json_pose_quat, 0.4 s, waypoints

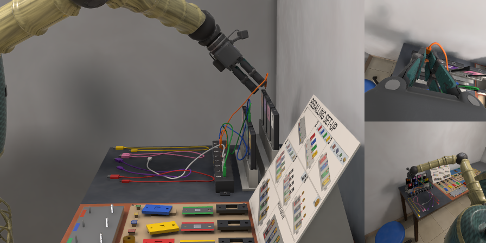R 900 -275 216, 65 -19 -73, -28 -96 0, 10. Base. Camera 284 -1889 521, 23 94 -23, 97 -24 -3
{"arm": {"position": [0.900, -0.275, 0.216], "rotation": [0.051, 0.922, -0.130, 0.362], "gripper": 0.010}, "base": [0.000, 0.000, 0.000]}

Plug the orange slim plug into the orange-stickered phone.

{"arm": {"position": [0.899, -0.271, 0.208], "gripper": 0.006}}
